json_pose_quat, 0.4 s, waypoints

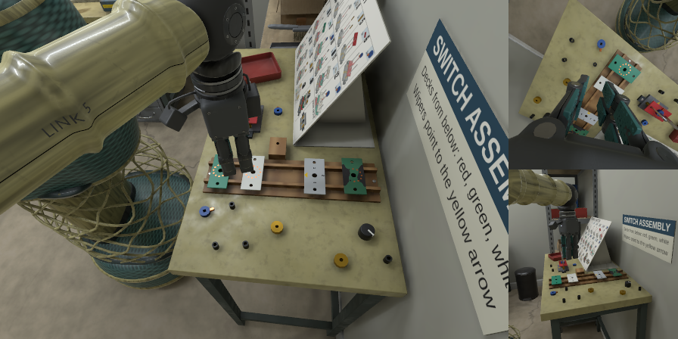R 558 -256 160, 0 0 -100, -26 97 0, 27. Camera 642 -550 521, -11 59 -80, 99 7 -8
{"arm": {"position": [0.558, -0.256, 0.160], "rotation": [0.001, -0.130, 0.992, 0.002], "gripper": 0.027}}

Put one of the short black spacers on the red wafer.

{"arm": {"position": [0.570, -0.354, 0.156], "rotation": [0.000, -0.190, 0.982, -0.001]}}
